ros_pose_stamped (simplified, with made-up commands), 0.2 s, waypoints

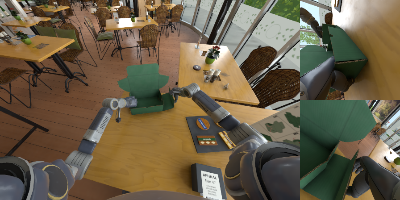R 593 -212 49, -1 8 -100, 100 10 0, 52, tips 15 13 124, 19 80 125, 4 80 125, -13 80 121, -27 83 109. L 576 115 22, 60 14 -78, -13 99 8, 3, tips 15 -37 123, 18 -55 123, 5 -55 125, -12 -55 120, -28 -53 109. Base. Head -3 52. Camera 105 -6 657, 62 -3 -78, -5 -100 0
right_pose: {position: {x: 0.5926, y: -0.2117, z: 0.0487}, orientation: {x: -0.670, y: -0.741, z: -0.029, w: 0.030}}
right_gripper: {position: 0.0520}
right_thumb: {thumb_x: 0.0151, thumb_y: 0.0133, thumb_z: 0.1241}
right_index: {index_x: 0.0194, index_y: 0.0804, index_z: 0.1250}
right_middle: {middle_x: 0.0039, middle_y: 0.0803, middle_z: 0.1249}
right_ring: {ring_x: -0.0128, ring_y: 0.0804, ring_z: 0.1215}
right_little: {little_x: -0.0275, little_y: 0.0831, little_z: 0.1095}
left_pose: {position: {x: 0.5764, y: 0.1151, z: 0.0218}, orientation: {x: -0.048, y: 0.943, z: 0.059, w: 0.323}}
left_gripper: {position: 0.0031}
left_thumb: {thumb_x: 0.0147, thumb_y: -0.0366, thumb_z: 0.1232}
left_index: {index_x: 0.0175, index_y: -0.0546, index_z: 0.1229}
left_middle: {middle_x: 0.0049, middle_y: -0.0549, middle_z: 0.1249}
left_ring: {ring_x: -0.0118, ring_y: -0.0550, ring_z: 0.1203}
left_little: {little_x: -0.0276, little_y: -0.0533, little_z: 0.1089}
base: {forward: 0.0000, left: 0.0000, turn_left: 0.000}
head: {pan: -0.051, tilt: 0.900}

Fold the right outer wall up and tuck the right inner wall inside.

right_pose: {position: {x: 0.5902, y: -0.1851, z: 0.0913}, orientation: {x: -0.508, y: -0.860, z: -0.019, w: 0.038}}
right_gripper: {position: 0.0522}
right_thumb: {thumb_x: 0.0151, thumb_y: 0.0132, thumb_z: 0.1241}
right_index: {index_x: 0.0210, index_y: 0.0802, index_z: 0.1251}
right_middle: {middle_x: 0.0040, middle_y: 0.0809, middle_z: 0.1249}
right_ring: {ring_x: -0.0127, ring_y: 0.0805, ring_z: 0.1215}
right_little: {little_x: -0.0275, little_y: 0.0832, little_z: 0.1094}
left_pose: {position: {x: 0.5755, y: 0.1128, z: 0.0087}, orientation: {x: -0.045, y: 0.938, z: 0.054, w: 0.338}}
left_gripper: {position: 0.0000}
left_thumb: {thumb_x: 0.0207, thumb_y: -0.0747, thumb_z: 0.1008}
left_index: {index_x: 0.0194, index_y: -0.0386, index_z: 0.1151}
left_middle: {middle_x: 0.0050, middle_y: -0.0412, middle_z: 0.1181}
left_ring: {ring_x: -0.0115, ring_y: -0.0526, ring_z: 0.1194}
left_little: {little_x: -0.0269, little_y: -0.0521, little_z: 0.1085}
base: {forward: -0.0003, left: -0.0004, turn_left: 0.000}
head: {pan: -0.049, tilt: 0.899}
